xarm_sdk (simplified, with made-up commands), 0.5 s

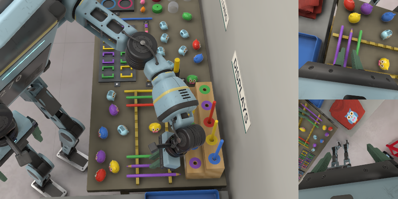R 370 -224 397, 0 0 -100, 0 -100 0, 110. L 567 60 54, -41 -29 -87, -59 81 0, 21. Camera 810 -339 1206, -29 44 -85, 83 56 0
right.set_servo_cartesian([370.1, -223.5, 397.2, -179.9, 0.0, 0.0])
right.set_gripper_position(850)
left.set_servo_cartesian([566.8, 59.7, 53.8, -179.9, -30.1, -144.2])
left.set_gripper_position(159)

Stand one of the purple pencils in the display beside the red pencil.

right.set_servo_cartesian([370.1, -223.6, 397.1, -179.9, 0.0, -0.1])
left.set_servo_cartesian([568.4, 60.9, 49.3, -180.0, -30.0, -144.2])
